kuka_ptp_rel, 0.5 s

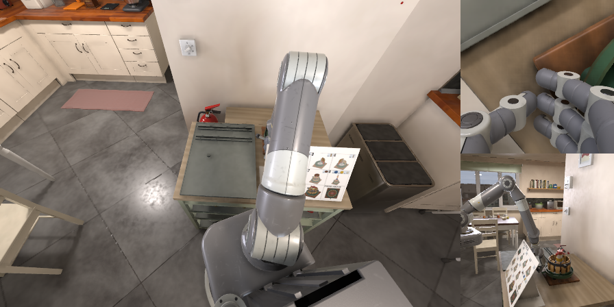R joints 32 48 -1 111 -15 14 30, 502 -304 41, 10 -14 -98, 58 -80 17, 0, tips 0 -12 176, 30 7 177, 0 8 179, -30 7 177. Torso joints 828. Base. Camera 8 132 907, 55 -20 -81, -34 -94 0

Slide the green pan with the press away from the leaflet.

PTP_REL {A1 0.90, A2 0.77, A3 0.61, A4 -1.97, A5 -0.53, A6 1.35, A7 -1.25}
